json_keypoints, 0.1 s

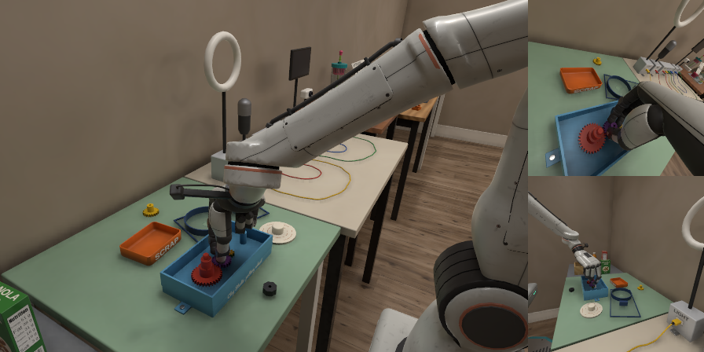R 519 -24 57, 6 6 -100, 64 -77 -1, 8, tips 22 51 176, 33 79 177, 9 81 178, -14 57 85, -30 57 76. Camera 167 475 527, 41 -80 -43, -88 -47 4
{"arm": {"points": [512.1, -30.4, 176.5, 510.2, -13.1, 57.0, 528.1, -34.5, 56.8], "thumb": [22.3, 51.1, 176.0], "index": [32.9, 79.2, 177.1], "middle": [9.2, 81.3, 177.8], "ring": [-13.8, 57.2, 84.8], "little": [-30.0, 57.1, 76.3]}}

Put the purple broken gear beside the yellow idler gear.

{"arm": {"points": [512.6, -30.0, 183.0, 513.2, -15.7, 63.4, 526.0, -31.1, 63.3], "thumb": [22.3, 62.6, 172.3], "index": [32.5, 75.0, 175.6], "middle": [8.6, 74.1, 174.5], "ring": [-14.3, 58.1, 81.8], "little": [-29.9, 57.5, 73.6]}}
